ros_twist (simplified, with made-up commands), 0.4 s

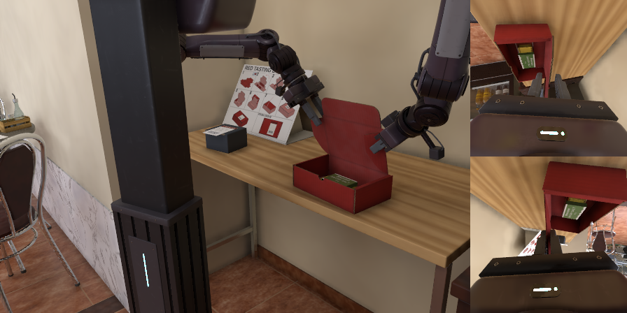R 343 -346 143, 46 62 -64, -89 39 -26, 7. L 413 -170 184, -3 -60 -80, 88 -39 26, 26. Base. Camera -666 -568 481, 79 52 -33, 53 -85 -6

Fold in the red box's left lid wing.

right_twist: {linear: {x: 0.000, y: 0.001, z: 0.000}, angular: {x: 0.00, y: 0.00, z: 0.00}}
right_gripper: {position: 0.000}
left_twist: {linear: {x: 0.064, y: 0.052, z: 0.078}, angular: {x: 0.30, y: -0.13, z: 0.08}}
left_gripper: {position: 0.046}
cmd_vel: {linear: {x: 0.000, y: 0.000}, angular: {z: 0.000}}
